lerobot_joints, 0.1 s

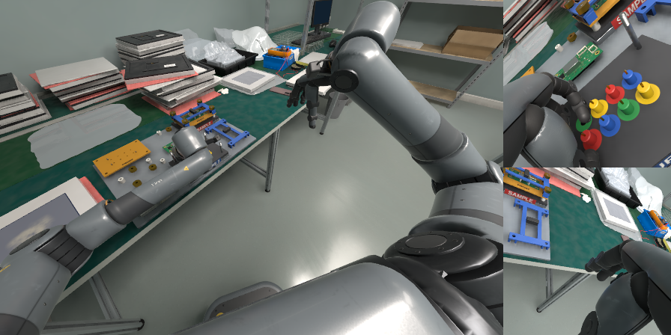R joints 25 71 3 133 67 -97 46, 505 -291 264, 0 0 -100, 100 0 0, 96, tips 17 -13 122, 29 106 123, 6 107 125, -18 107 121. L joints 50 32 -58 97 20 -96 89, 624 75 33, 3 2 -100, -89 -45 -3, 19, tips 17 -20 107, 26 -68 109, 6 -44 72, -13 -41 65. Torso joints 524. Base. Camera 125 -23 526, 63 -19 -75, -29 -96 0
{"right_j1.pos": 25.0, "right_j2.pos": 70.9, "right_j3.pos": 3.0, "right_j4.pos": 132.8, "right_j5.pos": 66.8, "right_j6.pos": -97.0, "right_j7.pos": 45.6, "right_grip.pos": 100, "right_thumb_x.pos": 16.8, "right_thumb_y.pos": -12.7, "right_thumb_z.pos": 121.9, "right_index_x.pos": 29.1, "right_index_y.pos": 106.0, "right_index_z.pos": 123.5, "right_middle_x.pos": 5.6, "right_middle_y.pos": 107.0, "right_middle_z.pos": 124.6, "right_ring_x.pos": -18.0, "right_ring_y.pos": 106.8, "right_ring_z.pos": 121.1, "left_j1.pos": 49.8, "left_j2.pos": 31.6, "left_j3.pos": -58.1, "left_j4.pos": 97.4, "left_j5.pos": 19.6, "left_j6.pos": -95.9, "left_j7.pos": 89.1, "left_grip.pos": 20, "left_thumb_x.pos": 17.1, "left_thumb_y.pos": -20.3, "left_thumb_z.pos": 107.1, "left_index_x.pos": 25.9, "left_index_y.pos": -68.0, "left_index_z.pos": 108.6, "left_middle_x.pos": 5.6, "left_middle_y.pos": -44.3, "left_middle_z.pos": 71.9, "left_ring_x.pos": -13.2, "left_ring_y.pos": -40.8, "left_ring_z.pos": 64.5, "t1.pos": 524.2, "forward.pos": 0.0, "left.pos": 0.0, "turn_left.pos": 0.0}

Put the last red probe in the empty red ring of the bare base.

{"right_j1.pos": 25.0, "right_j2.pos": 70.9, "right_j3.pos": 3.0, "right_j4.pos": 132.7, "right_j5.pos": 66.8, "right_j6.pos": -97.0, "right_j7.pos": 45.6, "right_grip.pos": 100, "right_thumb_x.pos": 16.8, "right_thumb_y.pos": -12.7, "right_thumb_z.pos": 121.9, "right_index_x.pos": 29.1, "right_index_y.pos": 105.9, "right_index_z.pos": 123.5, "right_middle_x.pos": 5.6, "right_middle_y.pos": 107.0, "right_middle_z.pos": 124.6, "right_ring_x.pos": -18.0, "right_ring_y.pos": 106.8, "right_ring_z.pos": 121.1, "left_j1.pos": 49.7, "left_j2.pos": 31.7, "left_j3.pos": -58.1, "left_j4.pos": 97.7, "left_j5.pos": 19.6, "left_j6.pos": -96.0, "left_j7.pos": 89.1, "left_grip.pos": 20, "left_thumb_x.pos": 17.0, "left_thumb_y.pos": -19.7, "left_thumb_z.pos": 107.4, "left_index_x.pos": 25.4, "left_index_y.pos": -66.8, "left_index_z.pos": 108.3, "left_middle_x.pos": 5.6, "left_middle_y.pos": -44.0, "left_middle_z.pos": 74.4, "left_ring_x.pos": -13.3, "left_ring_y.pos": -40.6, "left_ring_z.pos": 65.9, "t1.pos": 524.1, "forward.pos": 0.0, "left.pos": 0.0, "turn_left.pos": 0.0}
